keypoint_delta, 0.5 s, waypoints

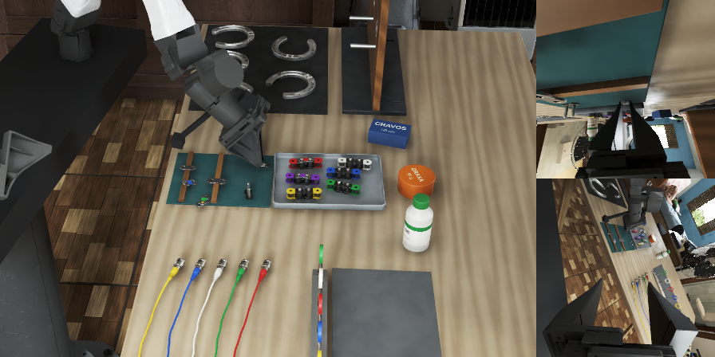R -362 809 1118, 78 52 35, 63 -61 -49, 75. L -21 988 1344, 72 68 -12, 15 1 99, 13. Camera 1004, 0 61 79, 100 0 0

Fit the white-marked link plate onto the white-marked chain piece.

R500500500 L586447490500498501501501511
